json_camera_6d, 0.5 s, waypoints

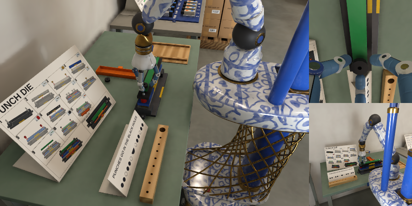R -39 -75 947, 0 75 66, 71 47 -52, 35, tips 0 -25 147, 22 13 147, -22 12 147. Base. Camera 1530, 0 -75 -66
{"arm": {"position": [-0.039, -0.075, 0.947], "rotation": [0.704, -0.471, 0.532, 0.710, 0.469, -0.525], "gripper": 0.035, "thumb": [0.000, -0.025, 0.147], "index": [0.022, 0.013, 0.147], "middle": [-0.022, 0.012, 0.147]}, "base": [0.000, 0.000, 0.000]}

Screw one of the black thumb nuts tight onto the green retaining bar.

{"arm": {"position": [-0.040, -0.073, 0.947], "rotation": [0.814, -0.385, 0.435, 0.581, 0.542, -0.607], "gripper": 0.007, "thumb": [0.000, -0.009, 0.141], "index": [0.003, 0.001, 0.138], "middle": [-0.003, 0.001, 0.138]}, "base": [0.000, 0.001, 0.000]}
